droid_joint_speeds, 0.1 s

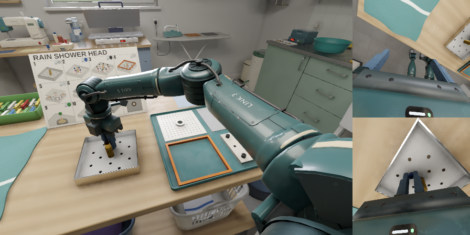R joints 94 15 -106 63 -80 79 -74, 572 -94 29, 0 0 -100, -87 -50 0, 13. L joints 119 44 -98 87 -70 103 -136, 481 244 254, 0 0 -100, 0 -100 0, 110. Torso joints 380. Base. Head -35 36. Camera 102 -50 444, 67 -46 -59, -57 -82 0

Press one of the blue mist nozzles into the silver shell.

[-0.07, 0.00, -0.02, -0.01, -0.03, -0.07, -0.01, 1.00, -0.01, -0.01, 0.00, -0.01, -0.01, -0.01, 0.00, 0.00, 0.003, 0.000, 0.000, 0.00, 0.00, 0.00]
